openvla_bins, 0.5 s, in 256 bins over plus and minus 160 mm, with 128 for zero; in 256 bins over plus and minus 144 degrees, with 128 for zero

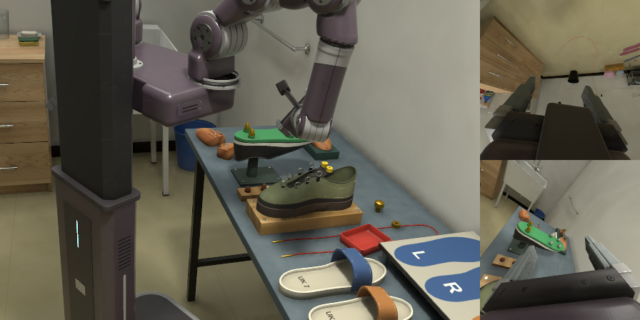R 139 -127 1291, -6 -25 97, 67 -73 -14, 94. L -609 -198 1737, -71 56 42, -21 40 -89, 94. Base. Camera 1563, 10 -89 -44

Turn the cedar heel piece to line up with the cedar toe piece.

127 110 162 130 121 95 255 128 128 128 128 128 128 255 128 128 128
